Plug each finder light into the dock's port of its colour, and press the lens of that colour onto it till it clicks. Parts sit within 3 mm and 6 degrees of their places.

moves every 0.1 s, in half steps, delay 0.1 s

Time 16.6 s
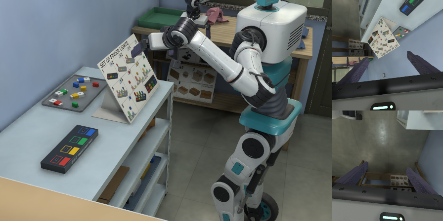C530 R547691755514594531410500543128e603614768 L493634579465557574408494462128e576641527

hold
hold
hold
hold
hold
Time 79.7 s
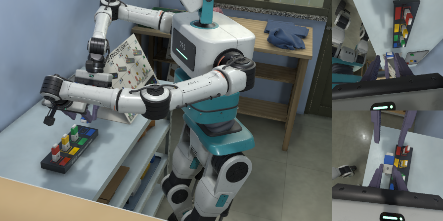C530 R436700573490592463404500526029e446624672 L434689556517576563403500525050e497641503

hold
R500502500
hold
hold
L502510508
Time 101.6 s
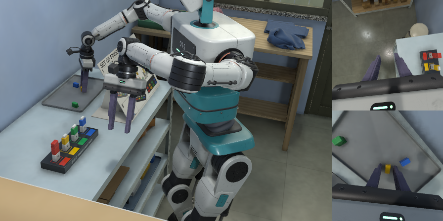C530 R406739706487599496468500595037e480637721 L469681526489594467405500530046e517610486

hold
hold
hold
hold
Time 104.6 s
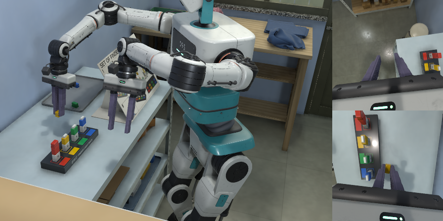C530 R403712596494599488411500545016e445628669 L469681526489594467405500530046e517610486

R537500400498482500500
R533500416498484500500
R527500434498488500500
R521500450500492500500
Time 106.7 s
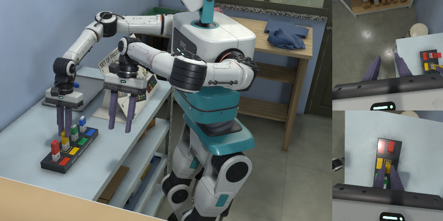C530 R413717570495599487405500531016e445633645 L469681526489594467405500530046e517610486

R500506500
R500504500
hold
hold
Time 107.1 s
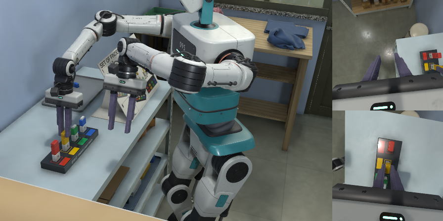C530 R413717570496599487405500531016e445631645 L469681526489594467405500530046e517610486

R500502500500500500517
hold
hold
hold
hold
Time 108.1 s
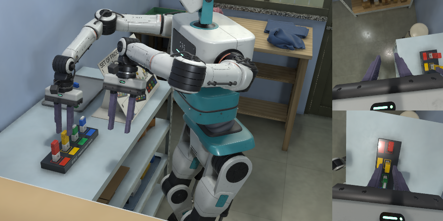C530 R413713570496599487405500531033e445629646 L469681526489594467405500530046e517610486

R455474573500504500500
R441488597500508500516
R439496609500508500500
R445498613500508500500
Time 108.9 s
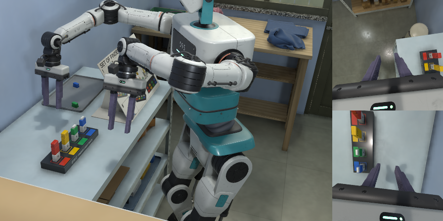C530 R393707610494599487408500540049e446628674 L469681526489594467405500530046e517610486

R492500624502510500500
R506500624502512500500
R522504622500512500500
R536506618500510500500
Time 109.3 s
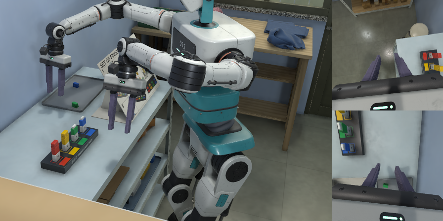C530 R391707637493599488412500547049e453628692 L469681526489594467405500530046e517610486

R553516611500510500500
R559528595500510500500
R539554559
R516574520502502498500
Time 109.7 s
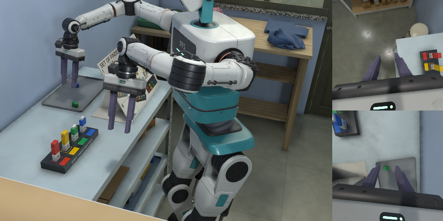C530 R400710659491599488416499554049e468630712 L469681526489594467405500530046e517610486

R504572502
R500556498e486508490
R500538500e492504494
R500522500e494504498
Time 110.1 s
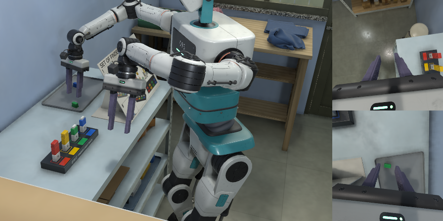C530 R403725664492599489417500555049e468634711 L469681526489594467405500530046e517610486

R498510500e498502498
R498502500e500500500
Re500500500
hold
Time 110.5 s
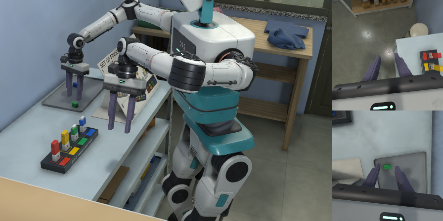C530 R403728664492599488416500555049e467634711 L469681526489594467405500530046e517610486

R500502500
R500510500
R500520500
R502528502
R502534502
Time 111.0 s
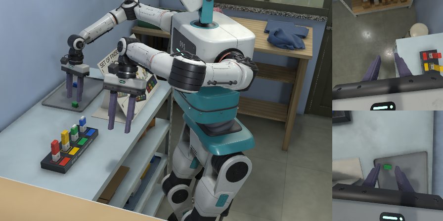C530 R403730664492599489417500555049e467635710 L469681526489594467405500530046e517610486

R500532502500502500500
R500526502
R502518502
R500510502
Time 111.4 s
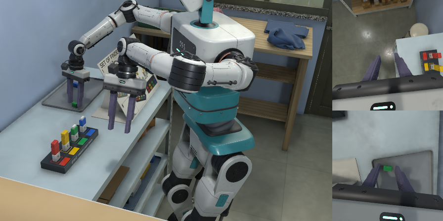C530 R403737664492599489417500556049e465637709 L469681526489594467405500530046e517610486

R500506500
R500502500
hold
R500498500500500500468
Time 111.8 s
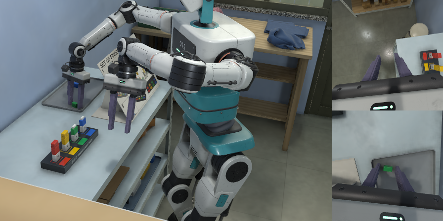C530 R404739665492599489417500556049e465638709 L469681526489594467405500530046e517610486

hold
R500500500
hold
hold
hold
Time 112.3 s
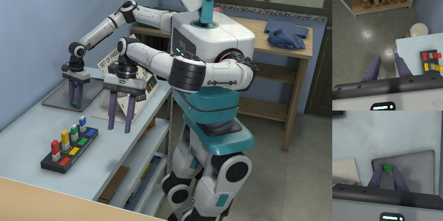C530 R404739664492599489417500556032e465638709 L469681526489594467405500530046e517610486

hold
hold
R500482500
R500460500
R500436500
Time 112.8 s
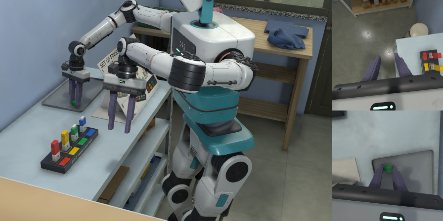C530 R404736665492599489417500556028e466637709 L469681526489594467405500530046e517610486

R496420498
R486412486500508498500e502472500
R474416470500520498500e486468484
R463442446500534498500
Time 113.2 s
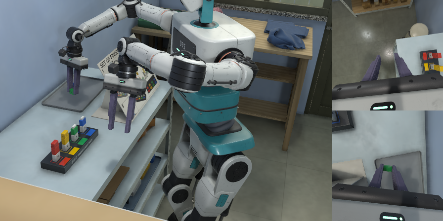C530 R402721663491599488418500558028e468633711 L469681526489594467405500530046e517610486

R455472427500544500500
R461488413500548500500
R473496408500550500500
R489498404500550502500
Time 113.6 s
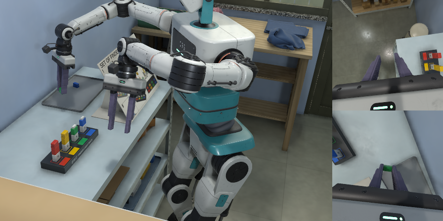C530 R393712646490599492444501583028e458629700 L469681526489594467405500530046e517610486

R503498402500550502500
R517500402498548502500
R527500400498546502500
R539500401500544500500e477484430
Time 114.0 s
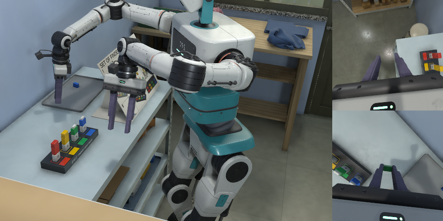C530 R394712627487599496473500596028e450627686 L469681526489594467405500530046e517610486

R547500403500542500500
R555500405498540500500
R559500409498538500500
R557500419500532500500
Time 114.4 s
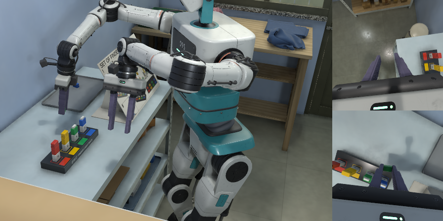C530 R404712606486599500505501600028e446625670 L469681526489594467405500530046e517610486

R553500431500528498500
R543500447498522498500
R533502460498514500500
R520504476500508500500
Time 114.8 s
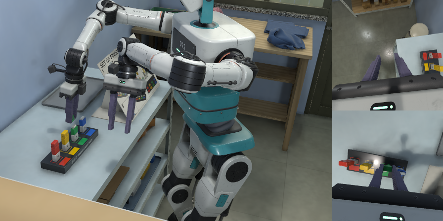C530 R415712590486599503526501597028e445624658 L469681526489594467405500530046e517610486

R510506488500504500500
R504504496
hold
R500500500500502500500
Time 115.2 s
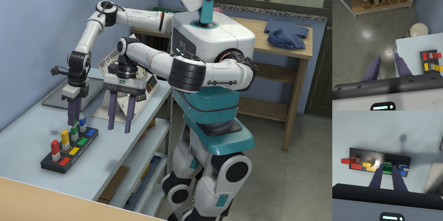C530 R418713587486599503530501595028e445624654 L469681526489594467405500530046e517610486

hold
hold
R500506500
R500510500502498498500
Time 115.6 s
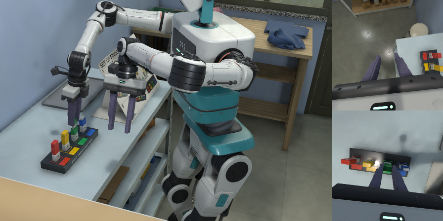C530 R418713587486599504531501595028e445624654 L469681526489594467405500530046e517610486

R500512502
R500512500
R500512500
R500512500e500500496
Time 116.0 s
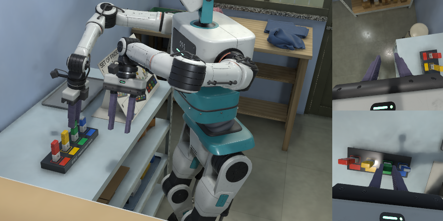C530 R418716587487599504530500595028e444626653 L469681526489594467405500530046e517610486

R500518500e500502494
R502522500
R502524502
R500520502
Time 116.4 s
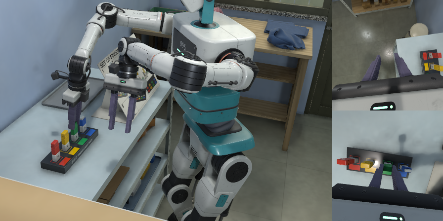C530 R418717587486599504530500595028e445626653 L469681526489594467405500530046e517610486

R500512502
R500504502
R500502502
hold
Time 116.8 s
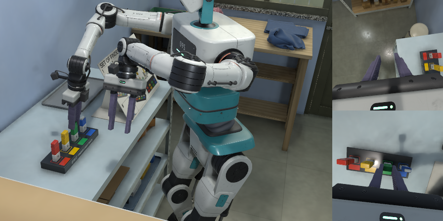C530 R418717587487599504530500595028e445626653 L469681526489594467405500530046e517610486

hold
hold
R500502500500500500517
hold
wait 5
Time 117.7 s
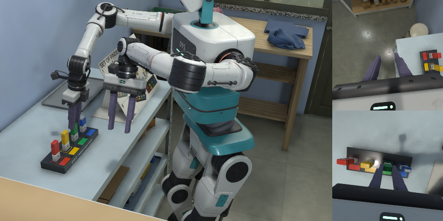C530 R418717587487599504530500595034e445626653 L469681526489594467405500530046e517610486

hold
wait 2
R500480500
R498462504
R488456522500502500500
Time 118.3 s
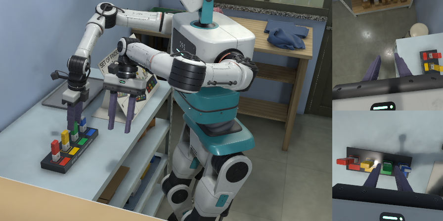C530 R419716587487599504530500595045e445625653 L469681526489594467405500530046e517610486

R473462546502504502500
R457474577502504504500
R447488603502504504492
R442496615502506504500
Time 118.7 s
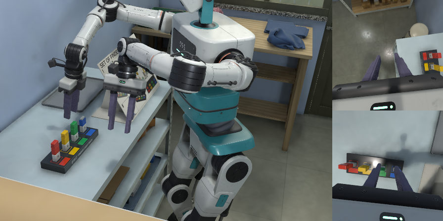C530 R414708594486599505531500595045e445621662 L469681526489594467405500530046e517610486

R444498617502506504500e517498578
R448498617502506504500e521500576
R452498619502506506500e525502574
R458500621504508506500
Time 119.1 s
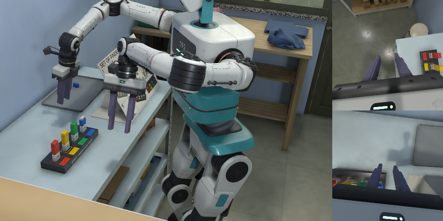C530 R401707622483598506536500593037e449621681 L469681526489594467405500530046e517610486

R460500621504508506500
R464500624504508506500
R470500626502508506500
R478500628502506506500
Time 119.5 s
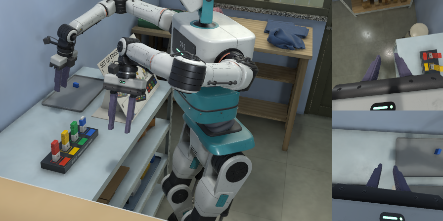C530 R392707649479597510541500591037e456623696 L469681526489594467405500530046e517610486

R484500628504506506500e543508557
R492500628504508506500e545506553
R496500628504510506500
R506504628504508506500
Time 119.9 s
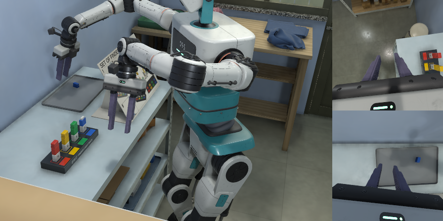C530 R389707677475596512546501589037e467625710 L469681526489594467405500530046e517610486

R514508628504508506500
R522512624504508506500
R527522614506508506500
R519548574
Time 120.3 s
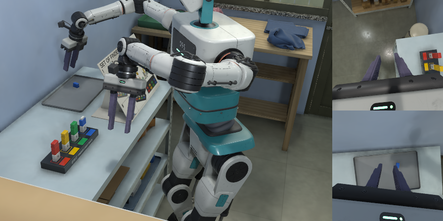C530 R392709705472595516551501586037e480631721 L469681526489594467405500530046e517610486

R510572530
R502572506
R500556500500502500500
R500536500
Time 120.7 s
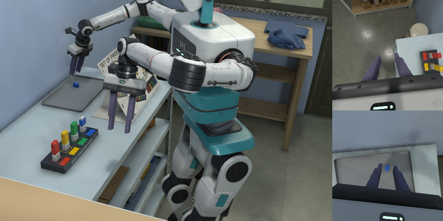C530 R395722715471594518553500585037e483634723 L469681526489594467405500530046e517610486

R502524500
R500512498
hold
hold
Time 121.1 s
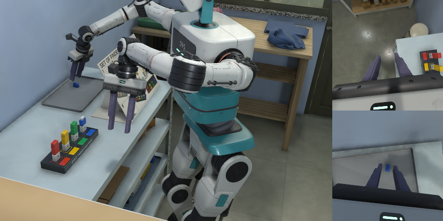C530 R395728715471594518554500584037e481634721 L469681526489594467405500530046e517610486

hold
R502510502
R502520502
R500530502500498500500
